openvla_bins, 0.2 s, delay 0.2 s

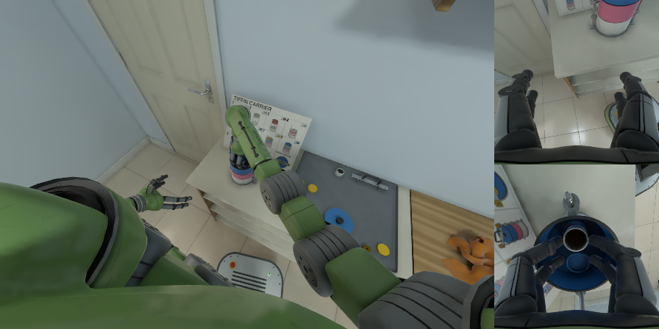R -16 -14 782, 6 62 79, -65 62 -43, 36, tips 18 -27 146, 18 25 146, -18 29 147, -18 -28 146. L -302 110 693, 39 -13 91, 77 58 -24, 126, tips 18 74 147, 18 -74 147, -18 -74 147, -18 74 147. Base. Camera 768, 0 -56 -83

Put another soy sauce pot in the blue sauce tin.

128 114 107 128 128 128 82 128 127 129 128 130 129 128 128 128 128 128 128 128 128 128 128 128 128 255 128 128 128 128 128 128 128 128 128 128 128 128 128 128 128
